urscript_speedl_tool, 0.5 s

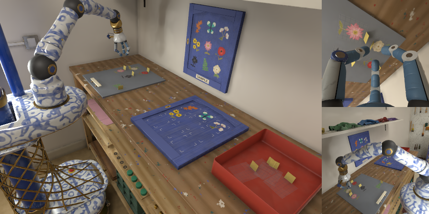R -245 465 1442, 16 98 13, 79 -20 58, 28, tips 0 -22 147, 19 11 146, -19 11 147. Base. Camera 593, 2 53 85, 100 -3 0

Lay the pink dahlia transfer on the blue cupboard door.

speedl(in_tool([-0.018, -0.014, 0.087, 0.00, 0.02, -0.10]), a=5)
rq_move(218)
set_thumb([0.000, 0.004, 0.000])
set_index([-0.002, -0.002, 0.000])
set_middle([0.004, -0.001, 0.001])
set_base([0.000, 0.000, 0.000])
